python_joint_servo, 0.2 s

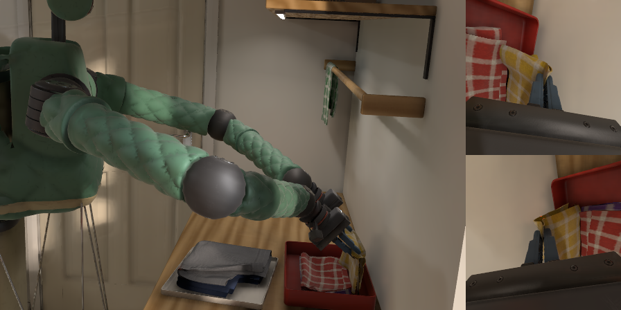R joints 80 56 -102 109 23 -65 2, 857 -341 939, 74 -20 -64, -62 17 -77, 5. L joints 75 14 -94 89 26 -62 -13, 901 -177 939, 74 -20 -65, 62 -17 76, 4. Torso joints 753. Base. Camera 250 -1641 1529, 19 95 -23, 98 -18 5
right.servo_j([1.394, 0.973, -1.781, 1.909, 0.407, -1.137, 0.040])
right.gripper.move(0.005)
left.servo_j([1.310, 0.248, -1.649, 1.550, 0.457, -1.088, -0.224])
left.gripper.move(0.004)
torso.move(0.753)
base.move(0.000, 0.000, 0.000)

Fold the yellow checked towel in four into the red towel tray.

right.servo_j([1.390, 0.976, -1.781, 1.921, 0.440, -1.143, 0.030])
right.gripper.move(0.006)
left.servo_j([1.308, 0.254, -1.649, 1.565, 0.490, -1.104, -0.236])
left.gripper.move(0.006)
